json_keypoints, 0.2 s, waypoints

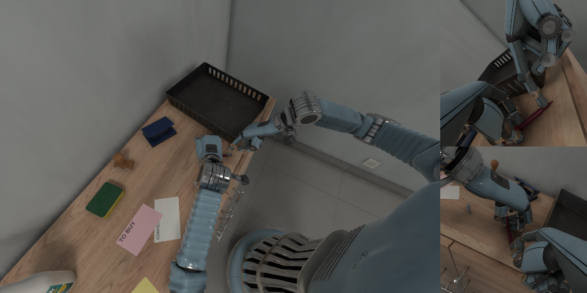R 427 -92 849, -45 12 -88, 86 33 -39, 0, tips 34 119 86, 32 167 126, 6 63 69, -9 58 62, -21 57 56. L 529 -1 817, 6 7 -100, -77 64 0, 5, tips 16 -76 126, 25 -98 127, 6 -98 127, -11 -97 122, -28 -97 106. Camera 281 226 1448, 35 -37 -86, -66 -75 6
{"right": {"points": [481.6, -106.9, 954.8, 418.6, -95.7, 852.9, 435.7, -89.0, 845.0], "thumb": [34.4, 119.1, 85.8], "index": [31.9, 167.2, 126.3], "middle": [6.2, 62.6, 68.8], "ring": [-9.1, 58.3, 62.4], "little": [-21.5, 57.3, 56.4]}, "left": {"points": [522.0, -8.7, 936.9, 519.9, 7.2, 817.4, 538.9, -8.7, 817.5], "thumb": [16.5, -76.3, 125.8], "index": [24.7, -97.6, 127.0], "middle": [6.5, -97.6, 126.6], "ring": [-11.1, -96.9, 122.5], "little": [-27.9, -96.7, 106.1]}}

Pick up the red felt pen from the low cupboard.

{"right": {"points": [479.4, -109.1, 974.3, 416.1, -98.1, 872.4, 433.2, -91.5, 864.5], "thumb": [34.9, 119.0, 86.2], "index": [31.9, 166.9, 126.5], "middle": [6.1, 62.6, 68.6], "ring": [-9.3, 58.4, 62.4], "little": [-21.1, 57.3, 56.2]}, "left": {"points": [522.3, -8.6, 937.6, 521.9, 5.8, 818.1, 537.5, -7.3, 818.2], "thumb": [17.2, -84.1, 123.1], "index": [24.1, -92.7, 125.5], "middle": [6.4, -96.3, 126.3], "ring": [-11.1, -95.4, 122.2], "little": [-27.8, -96.9, 106.0]}}
